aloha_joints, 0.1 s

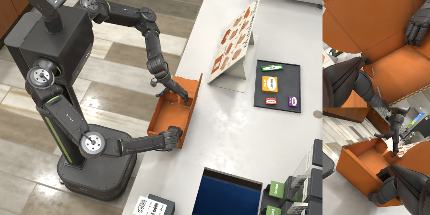R joints 62 31 -78 66 105 -62 -71, 553 -108 929, 0 1 -100, -5 100 1, 33, tips 13 19 104, 18 64 105, 4 66 105, -10 80 103, -23 62 92. L joints 48 39 -72 111 31 -72 80, 494 84 949, -9 -24 -97, -99 -10 12, 81, tips 14 31 89, 18 -110 90, 3 -110 91, -12 -111 88, -26 -105 70. Torso joints 839. Base. Camera 789 -848 2323, -20 53 -83, 95 30 -3
[0.844, 0.687, -1.248, 1.930, 0.541, -1.255, 1.403, 1.00, 0.014, 0.031, 0.089, 0.018, -0.110, 0.090, 0.003, -0.110, 0.091, -0.012, -0.111, 0.088, -0.026, -0.105, 0.070, 1.088, 0.541, -1.356, 1.152, 1.835, -1.076, -1.243, 0.41, 0.013, 0.019, 0.104, 0.018, 0.064, 0.105, 0.004, 0.066, 0.105, -0.010, 0.080, 0.103, -0.023, 0.062, 0.092, 0.839, 0.000, 0.000, 0.000]

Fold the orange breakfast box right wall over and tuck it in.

[0.823, 0.700, -1.245, 1.939, 0.508, -1.215, 1.419, 1.00, 0.012, 0.028, 0.091, 0.018, -0.110, 0.090, -0.010, -0.112, 0.088, 0.009, -0.101, 0.090, -0.025, -0.106, 0.069, 1.087, 0.541, -1.355, 1.150, 1.837, -1.077, -1.246, 0.24, 0.014, 0.029, 0.102, 0.017, 0.056, 0.104, 0.004, 0.063, 0.105, -0.010, 0.080, 0.103, -0.023, 0.061, 0.092, 0.839, 0.000, 0.000, 0.000]
